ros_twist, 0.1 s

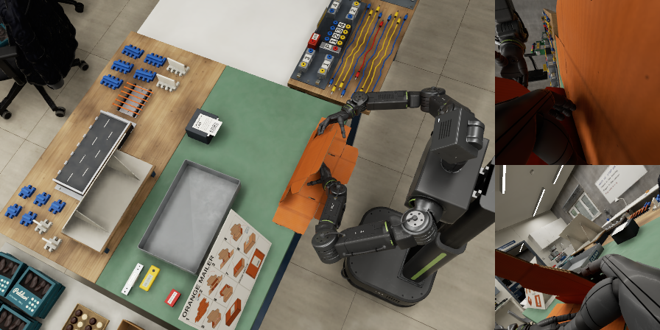R 474 -135 136, -24 97 -9, 96 25 9, 81, tips 13 -11 103, 18 81 106, 3 90 106, -11 90 102, -24 88 86. L 492 12 11, 79 4 -61, -8 100 -5, 81, tips 11 12 102, 17 -90 103, 3 -90 105, -11 -90 102, -24 -88 86. Base. Camera 266 788 1853, 25 -34 -91, -90 -44 -8

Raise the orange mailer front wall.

right_twist: {linear: {x: -0.142, y: 0.004, z: -0.120}, angular: {x: 0.12, y: -0.45, z: -0.09}}
right_gripper: {position: 0.081}
right_thumb: {thumb_x: 0.000, thumb_y: 0.000, thumb_z: 0.000}
right_index: {index_x: 0.000, index_y: 0.000, index_z: 0.000}
right_middle: {middle_x: 0.000, middle_y: 0.000, middle_z: 0.000}
right_ring: {ring_x: 0.000, ring_y: 0.000, ring_z: 0.000}
right_little: {little_x: 0.000, little_y: 0.000, little_z: 0.000}
left_twist: {linear: {x: 0.000, y: 0.000, z: 0.000}, angular: {x: 0.00, y: 0.00, z: 0.00}}
left_gripper: {position: 0.074}
left_thumb: {thumb_x: 0.018, thumb_y: -0.006, thumb_z: -0.001}
left_index: {index_x: 0.001, index_y: 0.010, index_z: 0.000}
left_middle: {middle_x: 0.000, middle_y: 0.000, middle_z: 0.000}
left_ring: {ring_x: 0.000, ring_y: 0.000, ring_z: 0.000}
left_little: {little_x: 0.000, little_y: 0.000, little_z: 0.000}
cmd_vel: {linear: {x: 0.000, y: 0.000}, angular: {z: 0.00}}
